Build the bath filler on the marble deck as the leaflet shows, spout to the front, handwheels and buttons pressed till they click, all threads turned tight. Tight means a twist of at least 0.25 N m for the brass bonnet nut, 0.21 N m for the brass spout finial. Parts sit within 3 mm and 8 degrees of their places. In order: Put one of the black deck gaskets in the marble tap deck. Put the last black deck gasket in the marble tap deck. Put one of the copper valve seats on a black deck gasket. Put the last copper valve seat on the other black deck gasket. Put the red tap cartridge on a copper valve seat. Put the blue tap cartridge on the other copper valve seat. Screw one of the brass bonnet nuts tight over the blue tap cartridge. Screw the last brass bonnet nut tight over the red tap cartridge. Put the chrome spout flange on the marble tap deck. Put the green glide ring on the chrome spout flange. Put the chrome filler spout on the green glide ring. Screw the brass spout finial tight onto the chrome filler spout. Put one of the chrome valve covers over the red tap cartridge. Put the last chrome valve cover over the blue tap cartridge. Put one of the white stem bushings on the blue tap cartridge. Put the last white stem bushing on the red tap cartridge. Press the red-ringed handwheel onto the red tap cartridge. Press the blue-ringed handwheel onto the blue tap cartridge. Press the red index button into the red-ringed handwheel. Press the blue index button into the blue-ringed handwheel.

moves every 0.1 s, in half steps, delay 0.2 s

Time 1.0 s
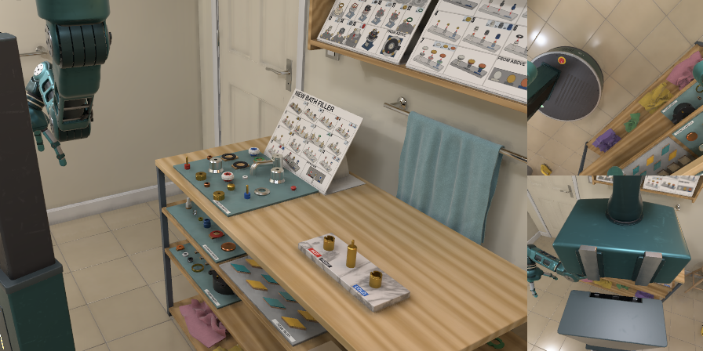C525 R339660615500600500572500569148t500416653i573542653m427542653e383616571

hold
R494492508
R485480519
R484464521504504504500
R491452511510512510500
R501448507514512517500
R510452507519508523500
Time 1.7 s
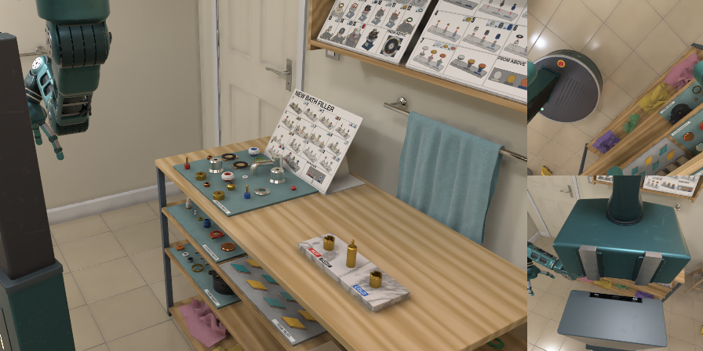C525 R337655618498600502574500568148t500416653i573542653m427542653e382613573

R515464513525500523500
R518478522529490519500
R518488527531484515500
R518492527531482509500
R516494523534482504500
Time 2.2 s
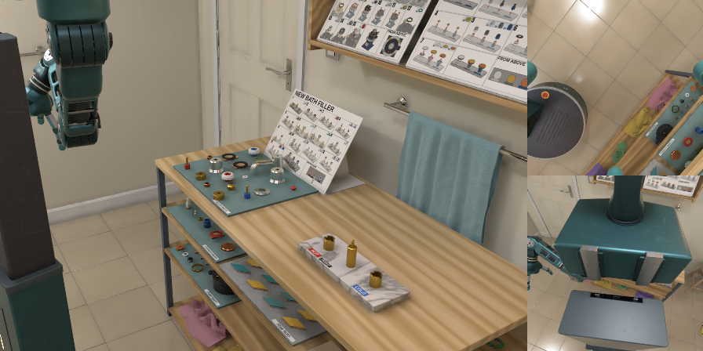C525 R339646623480595522574500567148t500416653i573542653m427542653e388620569

R515494522535482499500
R515496519534482498500
R514496517534482495500
R512496516533482494500
R512496516533480491500
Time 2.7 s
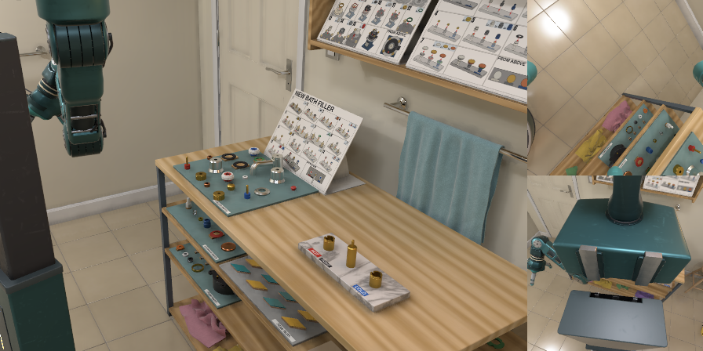C525 R343644629472585545562480576148t500416653i573542653m427542653e392624564

R511498514522480488500
R505500509509486489500
R501500504500494494500
R499500501
hold
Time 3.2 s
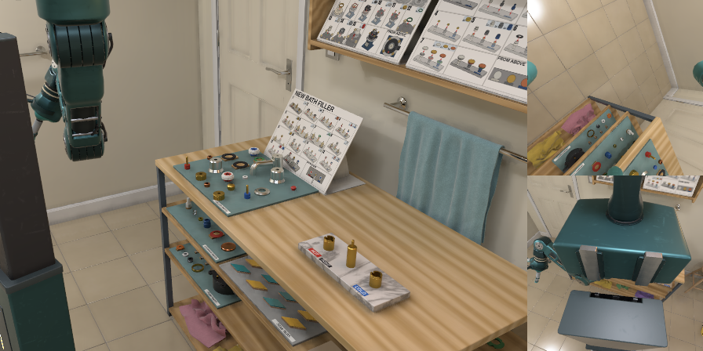C525 R345643633471577556548461579148t500416653i573542653m427542653e393626562

hold
R500500500500498500500
R498496510504494499500
R498492521511490497500
R495488535520486498500
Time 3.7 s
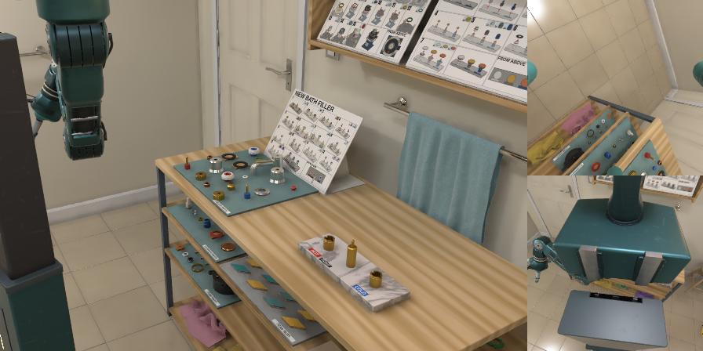C525 R345643633470578556547461579148t500416653i573542653m427542653e393626563

R493484542524482499500
R493480548527478496500
R495478549528474495500
R495478547528474492500
R493478545528474492500
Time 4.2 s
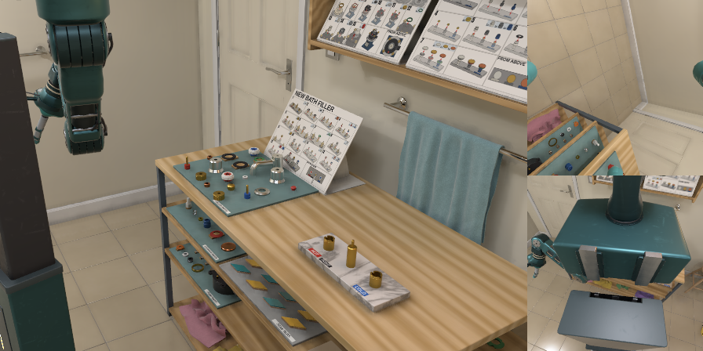C525 R343639643463567564533445576148t500416653i573542653m427542653e392623566

R495480541530474491500
R496480540529474489500
R498482535527472488500
R498482532524472488500
R499484531526472486500
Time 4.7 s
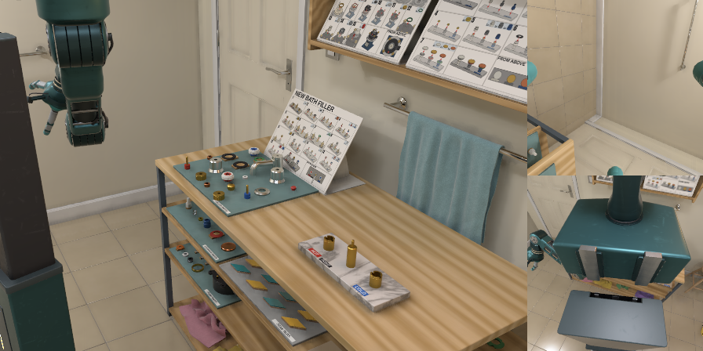C525 R342633655451553569510425565148t500416653i573542653m427542653e392620570

R498486530526474486500
R499488528524474485500
R501488524523472484500
R502488523522472482500
R505490520522472482500
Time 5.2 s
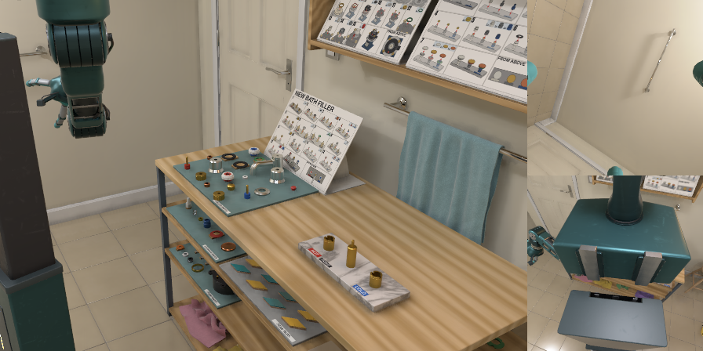C525 R341629663440545567486412546148t500416653i573542653m427542653e392616575

R507494519520472481500
R507496519520472481500
R507496516519472479500
R510498513517472481500
R512500513516472479500
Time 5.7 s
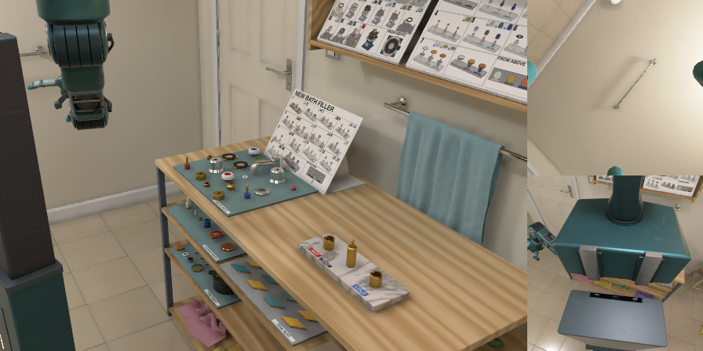C525 R342628667431544558462410522148t500416653i573542653m427542653e393612579

R514504512516472476500
R514502512516472476500
R515504510515472478500
R518504508513472476500
R521506508512472475500
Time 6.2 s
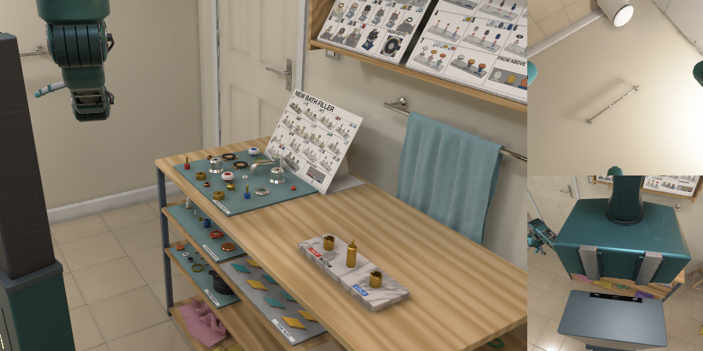C525 R345628670427550546442418497148t500416653i573542653m427542653e393608583

R524506508512472475500
R525508506512472475500
R527508505511474473500
R528508506511474473500
R531508506508472473500
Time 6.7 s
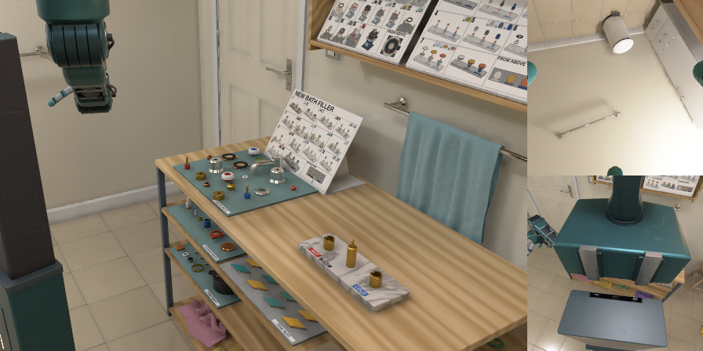C525 R351630672429562534430435472148t500416653i573542653m427542653e395604586

R534510506508472473500
R535508505506472472500
R538506505506474472500
R540506504505474470500
R542506504505474470500
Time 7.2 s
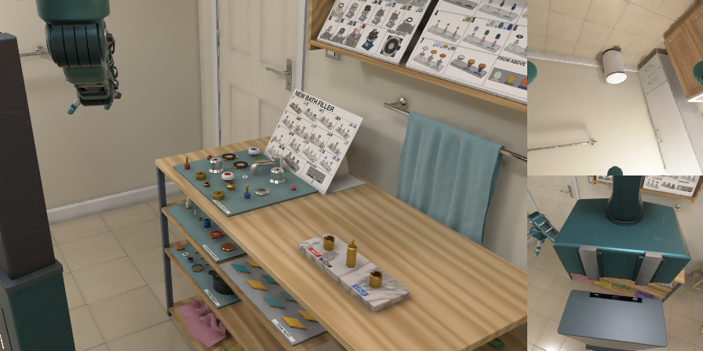C525 R360633673439576522426455450148t500416653i573542653m427542653e396600589

R544506505504474472500
R547506505502474470500
R547502505502474470500
R549500505502474470500
R551500504499474470500
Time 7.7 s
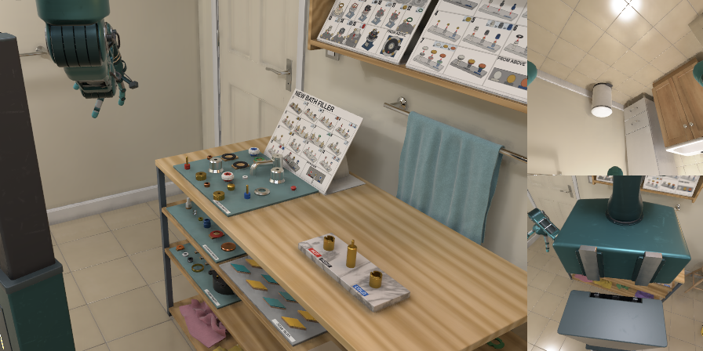C525 R371635674457590512431476431148t500416653i573542653m427542653e397596592

R551498504499474470500
R552496506499474470500
R554496507498474469500
R552492506496476470500
R547492505498480474500
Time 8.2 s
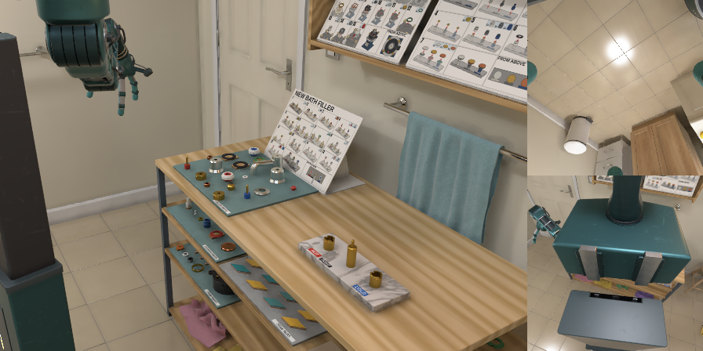C525 R385635675480598504445492417148t500416653i573542653m427542653e398592594

R540494504499484479500
R528494504499488484500
R516496502499492490500
hold
hold
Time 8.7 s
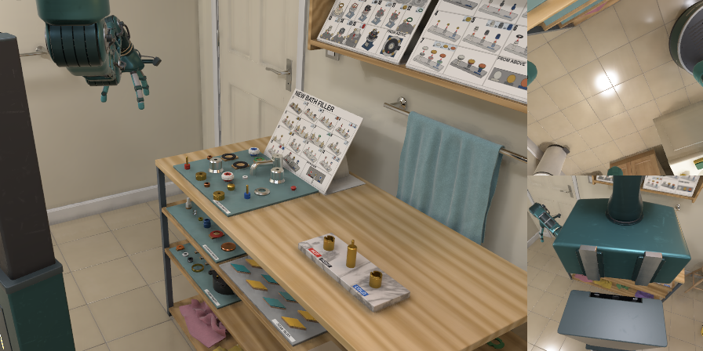C525 R396633676500600500458500409148t500416653i573542653m427542653e399589596

hold
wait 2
B500500506
B500500517
B500500532
R496500498 B500500544
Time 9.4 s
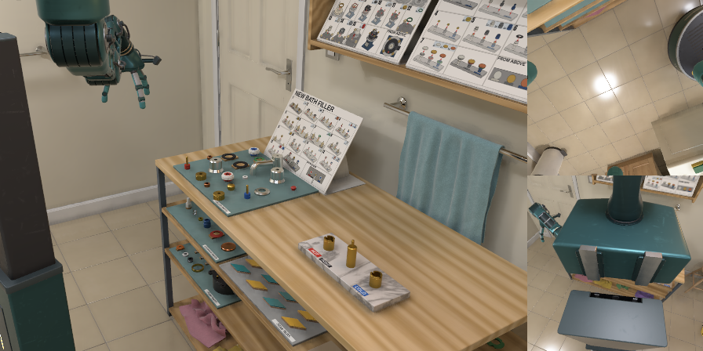C525 R396633676501600500459500409148t500416653i573542653m427542653e399588596

R494500500 B500500555
R494500500 B500500564
B500500572
B500500576
B500500580
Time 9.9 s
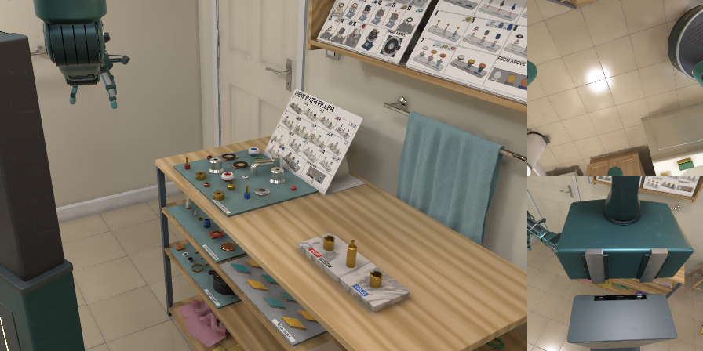C525 R367633674500600500475500403148t500416653i573542653m427542653e384588595

R499498499 B500500581
B500500580
B500500576
B500500571
R503500500 B500500562
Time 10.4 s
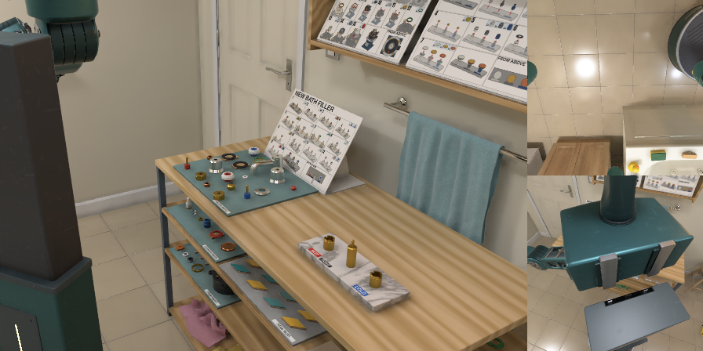C525 R321633659501600500503500400148t500416653i573542653m427542653e359588588

B500500553
R504500502 B500500542
B500500530
R503500503 B500500517
R503500503 B502500506
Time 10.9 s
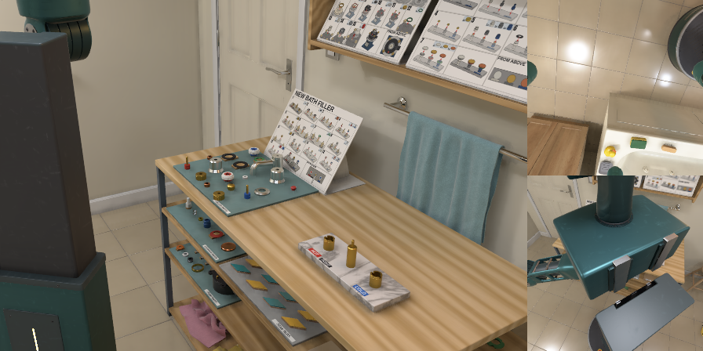C525 R290633639501600500524500403148t500416653i573542653m427542653e342588578

B510500500
R503500503 B521500499
B533500499
B544500499
B554500499
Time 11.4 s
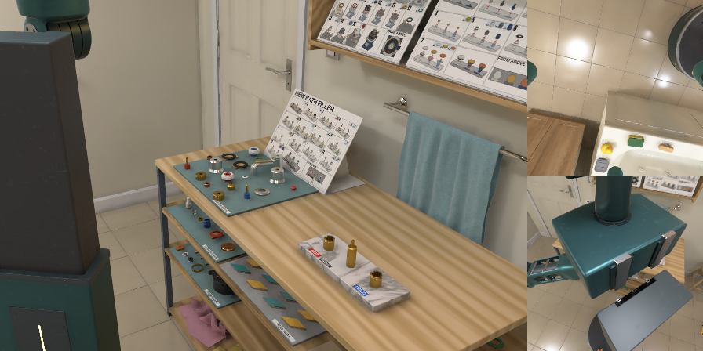C525 R287633638500600501527501404148t500416653i573542653m427542653e340588580

B561500500
B566500499
B569500499
B569500499
B567500500
